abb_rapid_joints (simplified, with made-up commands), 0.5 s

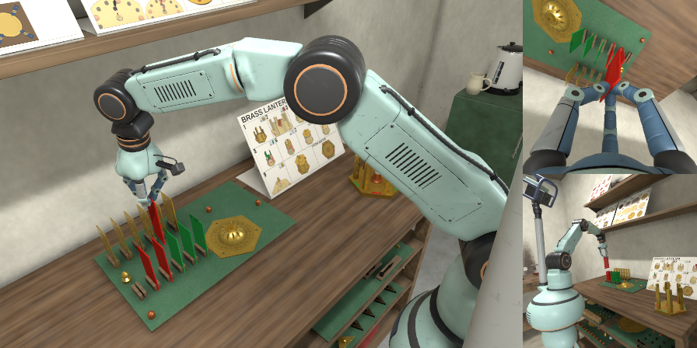R joints -29 40 61 -8 68 -53, 582 296 1104, 15 -2 -99, 9 100 -1, 0, tips 0 -8 146, 5 5 146, -6 5 145. Torso joints 312. Base. Camera -53 526 1587, 61 -55 -57, -69 -72 -5
MoveAbsJ [-29.3,39.7,60.7,-8.4,68.3,-53.4], v10, fine, tool0;
g_MoveTo 0.0;
Set_thumb [0.0,-8.1,146.5];
Set_index [4.9,4.6,145.6];
Set_middle [-6.2,4.6,145.3];
Set_torso [312.3];
Set_base [0.0,0.0,0.0];

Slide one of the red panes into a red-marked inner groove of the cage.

MoveAbsJ [-19.9,27.1,81.8,-7.7,59.1,-58.5], v300, fine, tool0;
g_MoveTo 19.0;
Set_thumb [0.0,13.9,132.7];
Set_index [-14.1,-14.4,127.6];
Set_middle [12.8,-12.5,128.3];
Set_base [-0.3,0.2,0.0];
